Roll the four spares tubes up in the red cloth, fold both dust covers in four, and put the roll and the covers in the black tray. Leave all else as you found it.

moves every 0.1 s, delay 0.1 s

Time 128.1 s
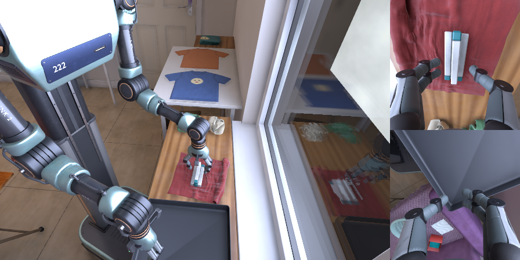C541 R462685315500600500587500451026t500478645i512521647m488521647e392618352 L504700409500600500401500512045t500531646i512469647m488470647e437618447

L493496512500483500500t500496499i500504499m500504499
L492496512500482500500t500496500i500504500m500504500
L492496511500482500500t500497499i500502499m500503499
L492497510500482500500t500494499i500504499m500504499
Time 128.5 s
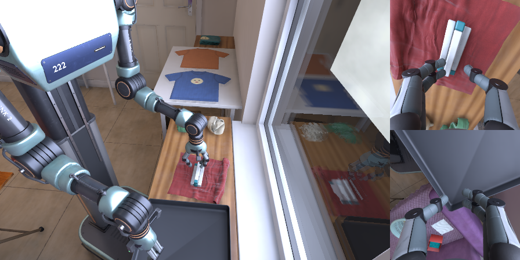C541 R462685315500600500587500451026t500478645i512521647m488521647e392618352 L501698414500600500401500485031t500525645i512476647m488476647e433619451

L493498510500483500500t500499500i500501500m500501500
L492498512500483500500t500497500i500503500m500503500
L492498512500482500500t500500501i500500501m500500501
L491499511500482500500t500501500
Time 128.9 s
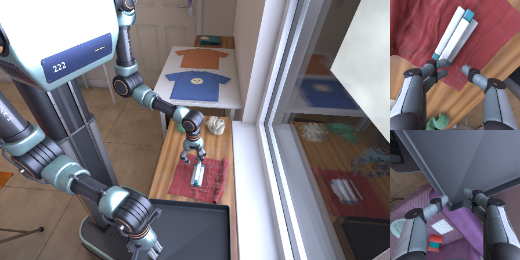C541 R462685315500600500587500451026t500478645i512521647m488521647e392618352 L498698419500600500410500457025t500521645i512479646m488479646e430619456

L491500511500483500500
L491500512500483500500t500502500
L492500512500483500500
L491501512500483500500
